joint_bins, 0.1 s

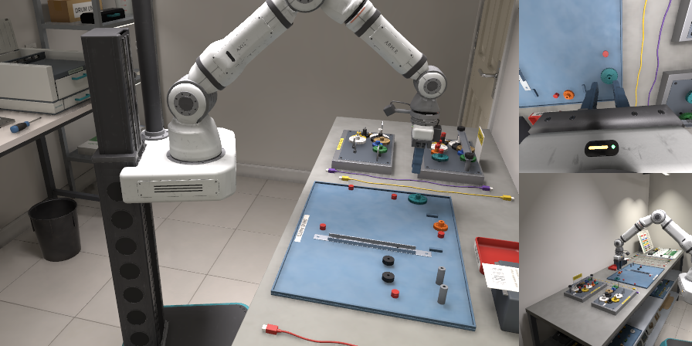R joints 12 42 88 0 50 7, 646 -129 112, -1 0 -100, 33 94 0, 27. Torso joints 552. Base. Camera 174 -1234 615, 5 91 -42, 100 -5 0

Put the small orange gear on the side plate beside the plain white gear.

135 133 119 128 132 121 62 128 128 128 128
